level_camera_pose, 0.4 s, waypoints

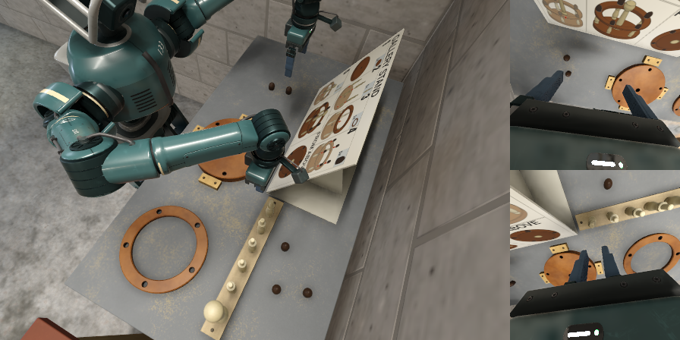R 35 612 311, -1 100 0, -43 -1 -90, 25. L 140 569 707, -1 100 0, -44 0 -90, 110. Base. Camera 820, 2 87 49, 100 -2 0
R509653328499600500457499410025 L535642427499600500456500410110 B500500500

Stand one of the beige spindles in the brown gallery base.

R515670324499600500457499410025
